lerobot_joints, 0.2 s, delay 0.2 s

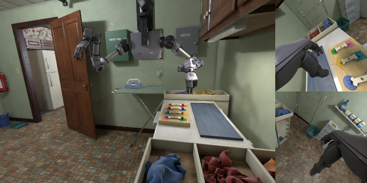R joints 36 42 127 48 -115 26, 487 -386 488, 0 0 -100, 100 0 0, 96, tips 15 -12 123, 26 105 124, 5 106 125, -16 106 122, -40 102 103. L joints -30 48 135 17 -61 42, 363 372 214, 3 -3 -100, -100 -8 -2, 60, tips 15 -9 124, 24 -84 125, 5 -84 125, -11 -40 66, -27 -38 59. Torso joints 792. Base. Camera 1447 275 460, -94 -26 -22, -25 97 -5
{"right_j1.pos": 35.8, "right_j2.pos": 41.8, "right_j3.pos": 126.8, "right_j4.pos": 47.6, "right_j5.pos": -115.4, "right_j6.pos": 26.2, "right_grip.pos": 100, "right_thumb_x.pos": 15.0, "right_thumb_y.pos": -12.1, "right_thumb_z.pos": 123.1, "right_index_x.pos": 25.9, "right_index_y.pos": 105.4, "right_index_z.pos": 124.4, "right_middle_x.pos": 5.0, "right_middle_y.pos": 106.3, "right_middle_z.pos": 125.3, "right_ring_x.pos": -16.1, "right_ring_y.pos": 106.2, "right_ring_z.pos": 121.7, "right_little_x.pos": -39.7, "right_little_y.pos": 102.0, "right_little_z.pos": 103.2, "left_j1.pos": -30.4, "left_j2.pos": 48.2, "left_j3.pos": 134.5, "left_j4.pos": 16.7, "left_j5.pos": -61.2, "left_j6.pos": 42.1, "left_grip.pos": 62, "left_thumb_x.pos": 14.8, "left_thumb_y.pos": -9.1, "left_thumb_z.pos": 124.2, "left_index_x.pos": 23.9, "left_index_y.pos": -83.9, "left_index_z.pos": 125.3, "left_middle_x.pos": 5.0, "left_middle_y.pos": -84.1, "left_middle_z.pos": 125.1, "left_ring_x.pos": -11.3, "left_ring_y.pos": -40.2, "left_ring_z.pos": 65.9, "left_little_x.pos": -27.1, "left_little_y.pos": -37.6, "left_little_z.pos": 59.1, "t1.pos": 791.9, "forward.pos": 0.0, "left.pos": 0.0, "turn_left.pos": 0.0}

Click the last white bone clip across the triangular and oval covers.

{"right_j1.pos": 35.7, "right_j2.pos": 42.0, "right_j3.pos": 126.9, "right_j4.pos": 47.7, "right_j5.pos": -115.3, "right_j6.pos": 26.3, "right_grip.pos": 100, "right_thumb_x.pos": 15.0, "right_thumb_y.pos": -12.0, "right_thumb_z.pos": 123.1, "right_index_x.pos": 25.9, "right_index_y.pos": 105.4, "right_index_z.pos": 124.4, "right_middle_x.pos": 5.0, "right_middle_y.pos": 106.3, "right_middle_z.pos": 125.3, "right_ring_x.pos": -16.1, "right_ring_y.pos": 106.2, "right_ring_z.pos": 121.8, "right_little_x.pos": -39.7, "right_little_y.pos": 102.0, "right_little_z.pos": 103.2, "left_j1.pos": -24.9, "left_j2.pos": 49.0, "left_j3.pos": 133.3, "left_j4.pos": 25.4, "left_j5.pos": -62.2, "left_j6.pos": 31.3, "left_grip.pos": 63, "left_thumb_x.pos": 14.9, "left_thumb_y.pos": -9.4, "left_thumb_z.pos": 124.1, "left_index_x.pos": 23.9, "left_index_y.pos": -83.9, "left_index_z.pos": 125.3, "left_middle_x.pos": 5.0, "left_middle_y.pos": -84.3, "left_middle_z.pos": 125.2, "left_ring_x.pos": -11.5, "left_ring_y.pos": -40.1, "left_ring_z.pos": 65.4, "left_little_x.pos": -27.5, "left_little_y.pos": -37.5, "left_little_z.pos": 58.4, "t1.pos": 792.0, "forward.pos": 0.0, "left.pos": 0.1, "turn_left.pos": 0.0}
